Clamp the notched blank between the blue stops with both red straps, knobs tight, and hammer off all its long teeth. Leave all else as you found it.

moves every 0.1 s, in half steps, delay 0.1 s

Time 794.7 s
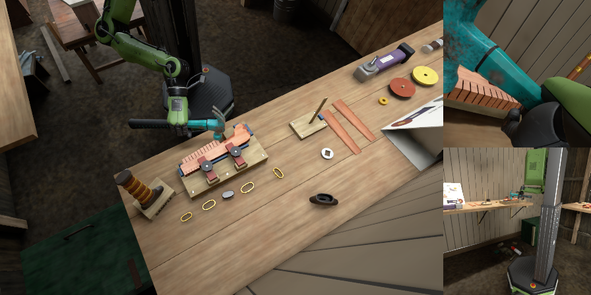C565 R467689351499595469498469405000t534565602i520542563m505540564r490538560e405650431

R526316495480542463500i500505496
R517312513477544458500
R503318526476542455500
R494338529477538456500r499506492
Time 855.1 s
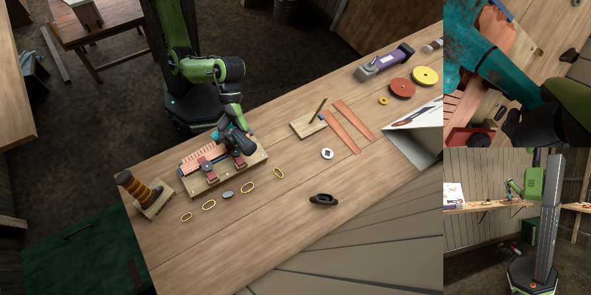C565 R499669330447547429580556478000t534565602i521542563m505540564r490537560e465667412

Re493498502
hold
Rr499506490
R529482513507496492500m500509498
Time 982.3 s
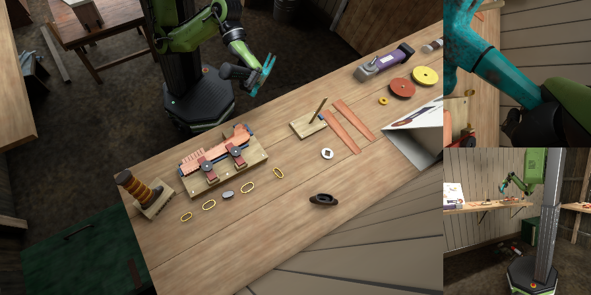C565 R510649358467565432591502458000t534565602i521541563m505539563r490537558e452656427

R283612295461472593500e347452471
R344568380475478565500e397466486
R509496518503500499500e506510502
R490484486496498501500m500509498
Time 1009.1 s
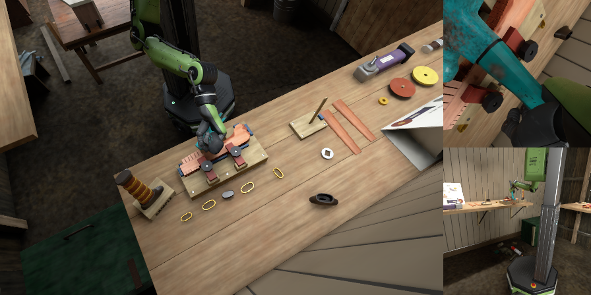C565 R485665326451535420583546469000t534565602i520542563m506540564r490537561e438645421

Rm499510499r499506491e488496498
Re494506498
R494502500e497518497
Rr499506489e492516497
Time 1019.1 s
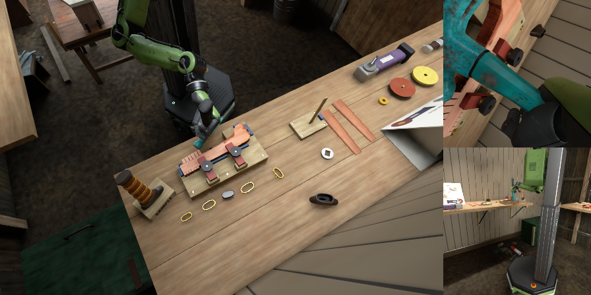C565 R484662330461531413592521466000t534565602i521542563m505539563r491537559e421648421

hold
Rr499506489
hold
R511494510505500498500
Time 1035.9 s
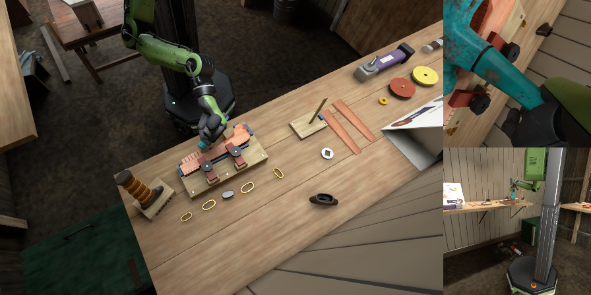C565 R483663326456532416588535467000t534565602i521542563m505540564r490537561e431643421

R500490494498496499500
R493484485e487490495
Ri500505497e493502495
Re493516495
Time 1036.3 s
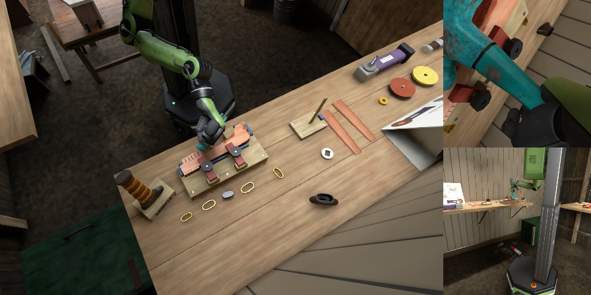C565 R484661325457533416588533467000t534565602i520542563m505540564r490537560e431641421

Re493514495
R492500493
Rr500506490
R491494497
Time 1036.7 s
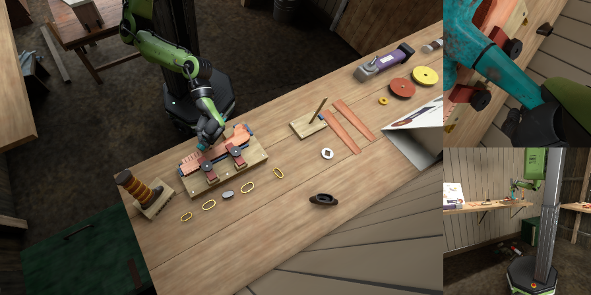C565 R484661325456532416588533467000t534565602i520542563m505540564r490537560e430641421

R494472500500500506500
R496444505500502511500m500509498
R498410516501506515500e511482481
R502392530503510516500r499506490e519486477
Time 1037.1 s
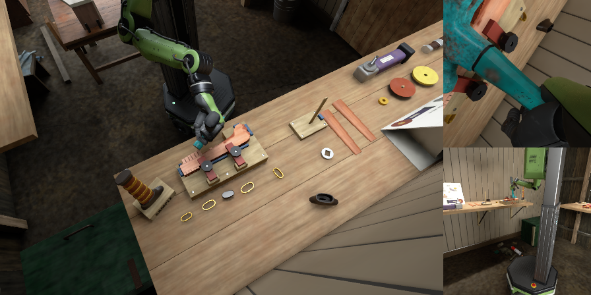C565 R482651326452529417585539464000t534565602i521542563m506540564r490537559e431637419

R504406535504510512500e524496479
R505426529506508508500e521492484
R502462518i500505496e516500491
R502484507r499506491e510504495
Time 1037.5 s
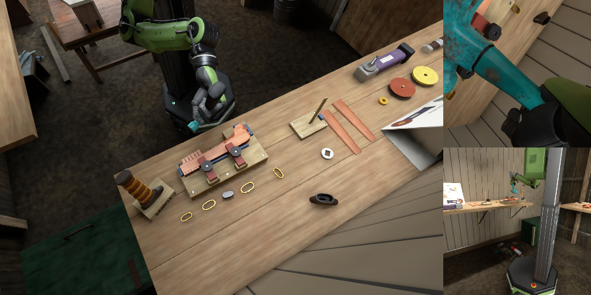C565 R482636332445526420580545460000t534565602i521542563m506540563r490537559e434635416

R501496503e505506498
Re504506499
hold
Re507508498
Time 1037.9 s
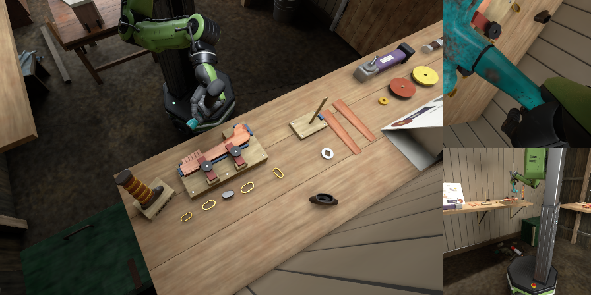C565 R481636332445526421580545459000t534565602i521542563m506539563r490537559e433635416

R503500503
R503512503e504514501
R506522502e506526500
R509540503m500510499e508540503
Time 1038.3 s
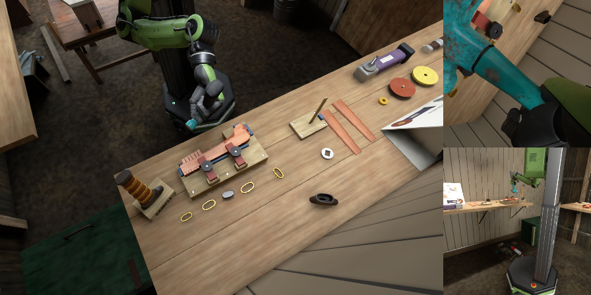C565 R481638332445526420580545460000t534565602i521542563m506539563r490537559e432634417

R509546503e508546503
R509542503e508544501
R508538503m499510499e508542501
R509534505r499507492e511542500
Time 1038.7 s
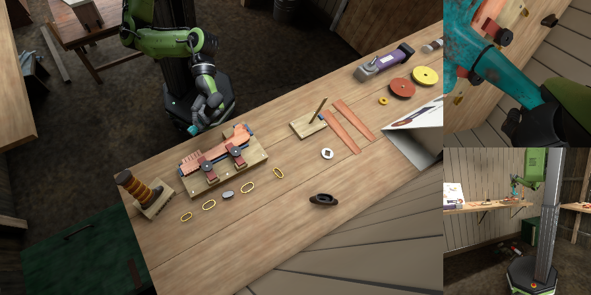C565 R481647332446526420580545460000t534565602i521542563m506540563r490537559e432642417

R509534505e511542500
R509534503e511542500
R509536503e511542500
R509532503e511542500
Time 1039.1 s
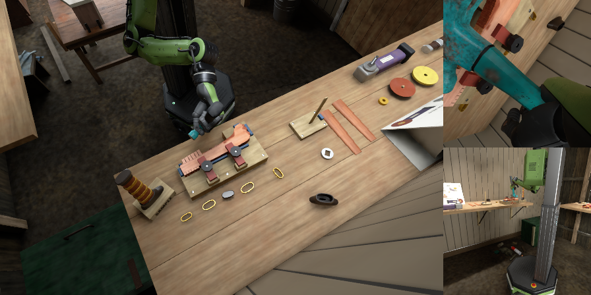C565 R481654332446526420580545460000t534565602i521542563m505540564r490537559e432650417

R509520503e512534496
Re511520498
hold
Rr500506492
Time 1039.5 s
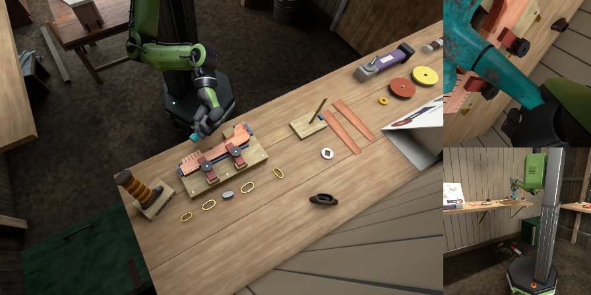C565 R481657332445526420580545460000t534565602i521542563m505540564r490537559e432654417

hold
R507502505505500498500i500504495
R552484539509504474500
R620454593518510436500
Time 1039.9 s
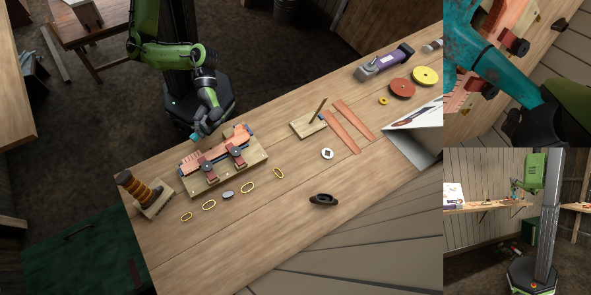C565 R481657332445527421580544459000t534565602i521542563m505540564r490537559e432654417

R665420639526514409500e634536517
R665400658529516404500e654534520
R579462566514506454500
R452560407487490530500
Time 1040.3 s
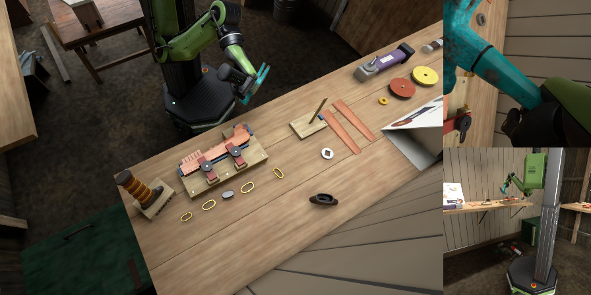C565 R512643359466564431589500455000t534565602i521542563m505540564r490537559e454659420

R339636303470482585500i500505496e345482483
R272638294464474602500r499506492e320464481
R331584372477478572500e379472489
R516490514503498499500m500510499e509510499
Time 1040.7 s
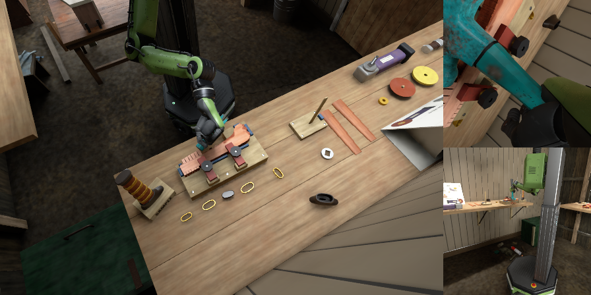C565 R483663328450530418585536461000t534565602i521542564m505540565r490538561e432655418

R489488488496498501500
R487492489498498499500r499506490
hold
Rm500509498
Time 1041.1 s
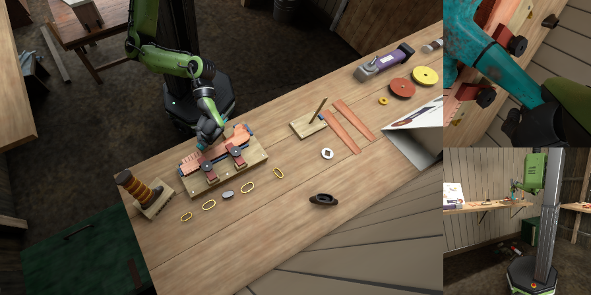C565 R482662327450529418585534460000t534565602i521542563m505540564r490538561e431654418

Ri500504495r499506489
R519482517503500491500
R587448579516506461500
R648408641526512433500i500504495r500506490e616534513
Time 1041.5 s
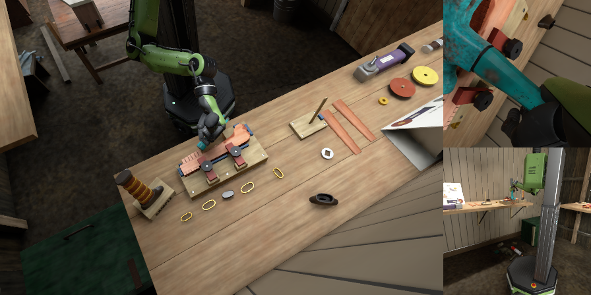C565 R485660329451533420586530459000t534565602i521542563m506540564r490537559e432654418

R667378684534512421500e656538514
R614412635527506448500
R493512478500494513500
R375614337477484572500e380488485
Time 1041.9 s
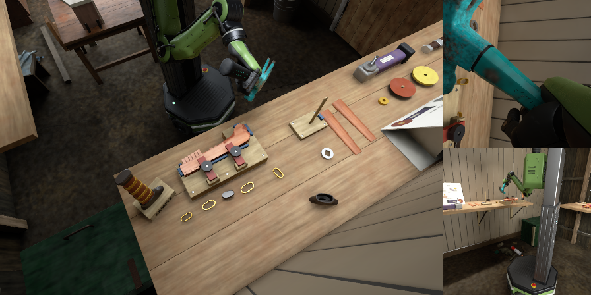C565 R510646354463558428590505458000t534565602i521541563m506540563r490537559e452658420

R287642291465478598500e325472480
R277614326469476593500e340458486
R437524457490490528500i499504496e451488495
R501490498498496499500r499506487
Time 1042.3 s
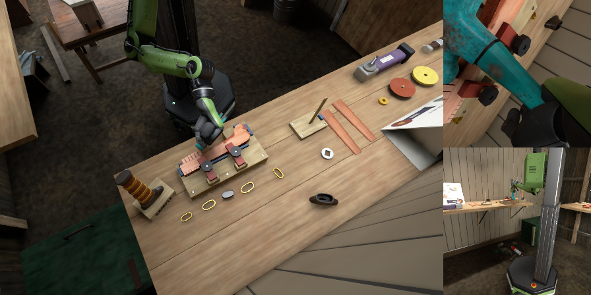C565 R484662328451528418585537462000t534565602i521542563m506540564r491537559e432654418

Rr499506490e480488495
R484492490r499506490e489500496
R491500497m499509499e493514495
Re489512494
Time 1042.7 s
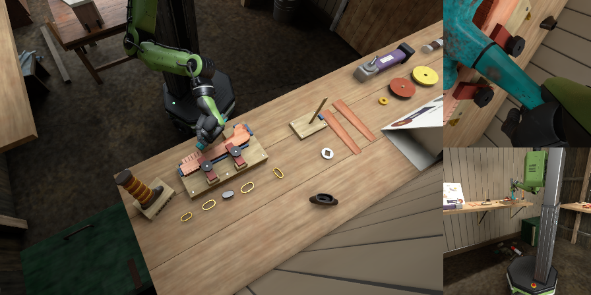C565 R483661327451529418586534461000t534565602i520542563m506540564r490537560e431652418

R488498492i500504496
hold
R495494502502498501500
R558468552511506474500e537516504
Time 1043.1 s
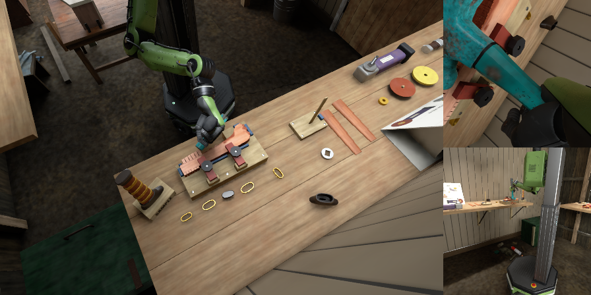C565 R483661327451530418586534461000t534565602i521542563m505540564r490537560e431651418

R629432615523514440500e597540509
R671398670534516421500
R654382673537512426500
R545468548514500484500e549506506
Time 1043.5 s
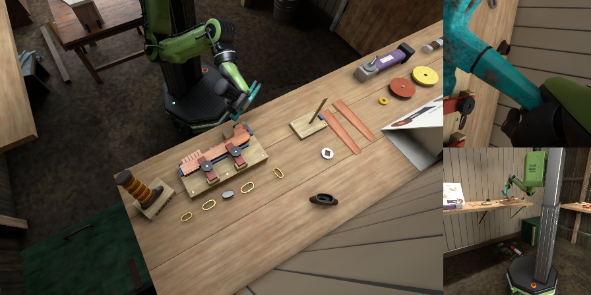C565 R507648351462559429590505457000t534565602i520541563m505539563r490537558e446656420

R417580386484488552500e429500486
R314646299467480592500i500505497e349488476
R267630296465472600500e331456480
R361564400481480559500e403470491
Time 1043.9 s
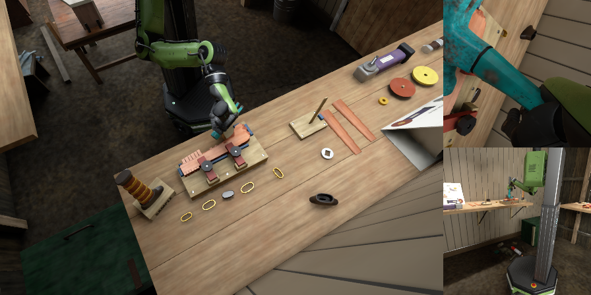C565 R482663324452528417585536463000t534565602i520542563m505540565r490537564e430651418

R542484542510504489500r499504487e531518502
R508474494496498488500r499505488 B500500498
R473486467i500504495r499506490
R463502478r499506490
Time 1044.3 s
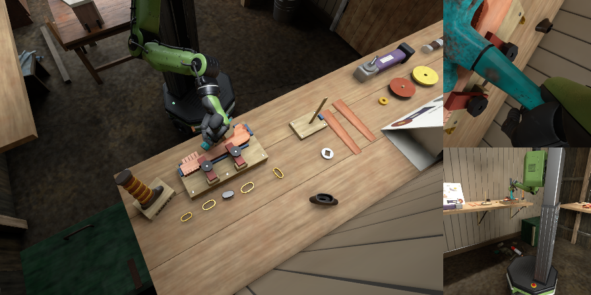C565 R482662324451529418586535462000t534565602i521542563m505540563r490537560e431651418

hold
hold
hold
hold
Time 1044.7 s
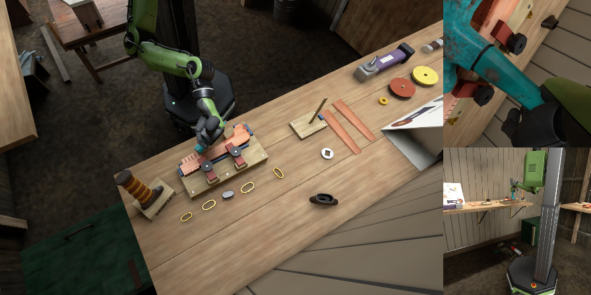C565 R483661325452528417586535462000t534565602i521542563m505540563r490537559e431651418

hold
R565462561511506468500m499510500
R633420628523514434500
R662384676532518416500m500510500
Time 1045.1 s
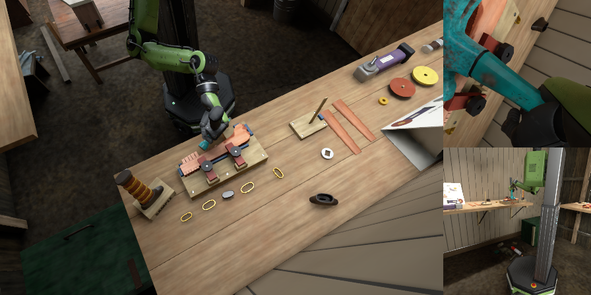C565 R495655336456544422590518459000t534565602i521541564m505539563r490537558e438654419

R627392664532514428500
R517482531506502489500i500505495
R398588375481488555500
R312638301470480591500
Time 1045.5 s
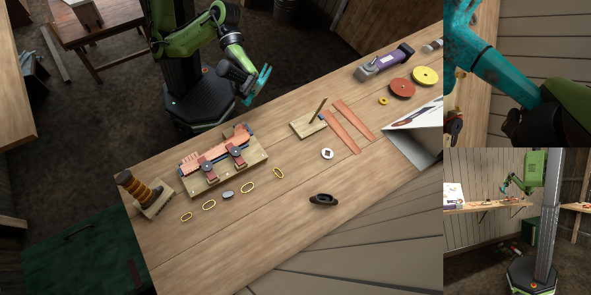C565 R501651344458550424590511457000t534565602i521541563m506539563r490537558e442655420

R276620312470474596500r500506492
R355562400482480562500
R518494526507500498500r500505487
R511476493498498489500r499505487e491492495 B500500498
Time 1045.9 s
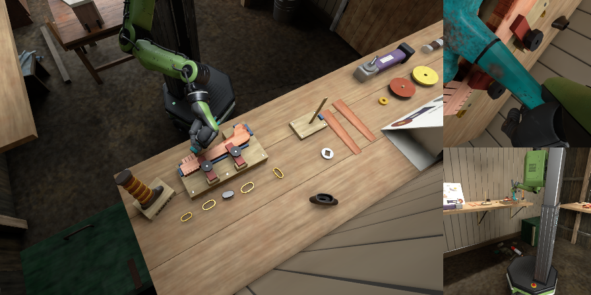C565 R480664327450527418584538462000t534565602i521541563m506540563r490538559e429650419

R489472473r499505491e476486489
R473498486e477500494
R489492502e488500498
R492494493e491500497
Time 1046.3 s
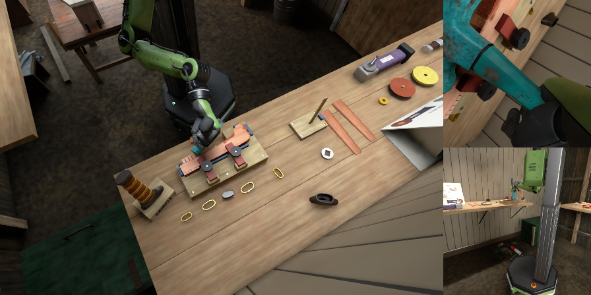C565 R480661324453526416586533462000t534565602i521542563m506540563r490537560e427649418

Re494502498
Rr500506490
R520486520503500491500m499510500
R587450578515510459500
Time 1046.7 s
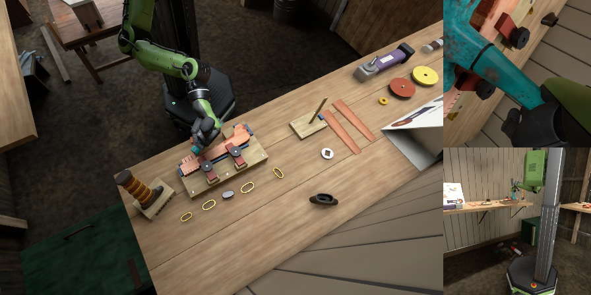C565 R480661324453527416586533462000t534565602i521542563m506540563r490537559e427649418

R645412636525518428500
R662382677535518415500r499506491
R604410630526512444500e602524511
R481514483499498510500e487508495
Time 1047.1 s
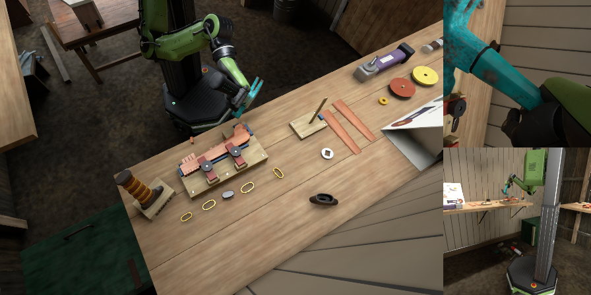C565 R508642353466561428589496454000t534565602i521541563m505540563r490537559e447654420

R363618349477486570500e386490487
R284638302469478597500e335450486
R268610330475474595500e353432488
R418532451492488535500e446476496
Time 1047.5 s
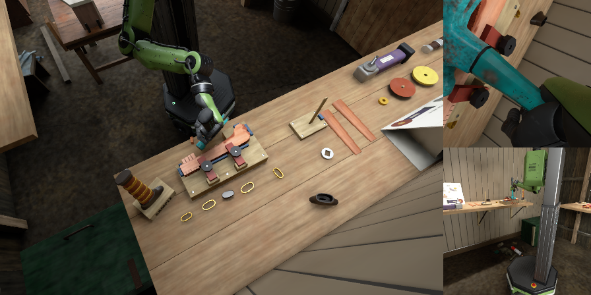C565 R477662323452527417586532460000t534565602i521542563m505540564r490537562e427649418

R504490501500498500500r500504486
R489482483r499506489
R487492489
R489496496
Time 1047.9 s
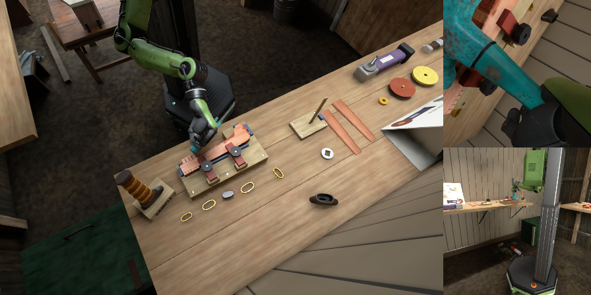C565 R478661324452527417586531460000t534565602i521542563m505540564r490537560e424647418

R489496494499496504500
R495494496499496502500i500505496
R552470544509506476500
R628434605523514440500m500509499
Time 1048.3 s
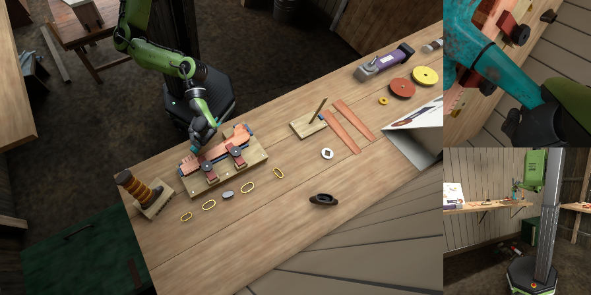C565 R480660327452531418587527459000t534565602i521542563m505540564r490537558e426648418

R675396660531516420500r500506490e635548514
R665380675534514421500e652542516
R556462564515504476500m500510499e560526504
R422568402486490544500e433488491
